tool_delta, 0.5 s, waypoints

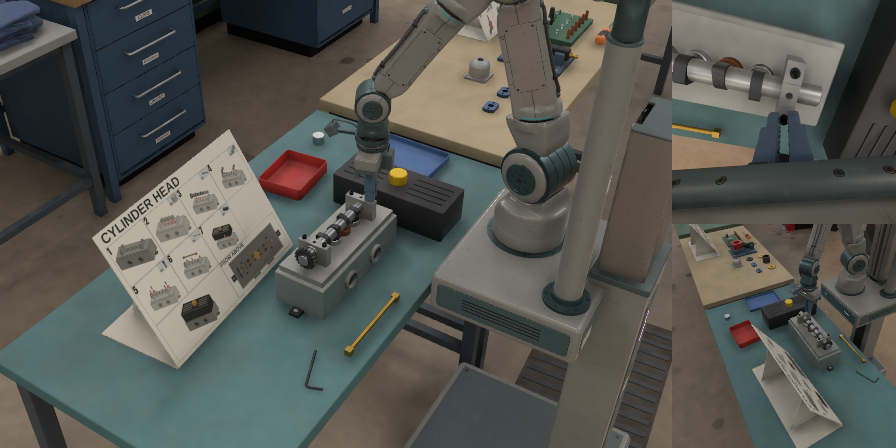R 73 985 1367, 0 100 0, 26 0 97, 8. Camera 1144, 0 61 79, 100 0 0

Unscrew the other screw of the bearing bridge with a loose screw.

R501500500500500484514
